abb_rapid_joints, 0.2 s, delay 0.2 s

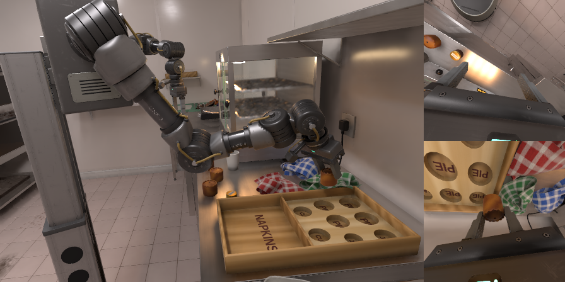R joints 28 -3 33 90 0 -89 -36, 622 -420 118, 49 3 -87, -7 100 0, 43. L joints 97 51 -106 126 -79 -2 164, 416 325 224, 0 0 -100, 0 100 0, 110. Torso joints 945. Base. Camera 32 -913 456, 39 87 -30, 90 -43 -7
T_ROB_R: MoveAbsJ [28.5,-2.7,33.5,90.0,-0.5,-88.6,-36.3], vmax, fine, tool0;
T_ROB_R: g_MoveTo 43.0;
T_ROB_L: MoveAbsJ [97.1,51.3,-105.5,126.3,-79.3,-2.3,164.3], vmax, fine, tool0;
T_ROB_L: g_MoveTo 110.0;
Set_torso [945.5];
Set_base [0.0,0.0,0.0];

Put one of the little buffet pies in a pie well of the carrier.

T_ROB_R: MoveAbsJ [38.1,1.6,45.8,73.4,-9.5,-86.7,-50.0], vmax, fine, tool0;
T_ROB_R: g_MoveTo 41.8;
T_ROB_L: MoveAbsJ [97.1,51.5,-105.5,126.4,-79.3,-2.3,164.2], vmax, fine, tool0;
Set_base [-0.1,0.0,0.0];
